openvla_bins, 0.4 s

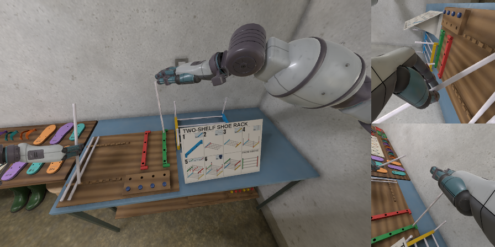R -11 -98 485, -22 57 79, -76 -61 23, 35, tips 73 128 92, 37 177 119, 6 190 126. L -528 123 610, 3 -2 100, -100 4 3, 7, tips 21 -46 153, 29 -73 155, 6 -74 154. Base. Head -7 43. Camera 690, 0 -73 -69

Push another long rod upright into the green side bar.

128 128 128 128 128 128 74 128 128 128 128 128 128 128 128 128 182 104 134 166 153 141 0 128 128 128 128 128 128 128 128 128 128 128 128 128 128
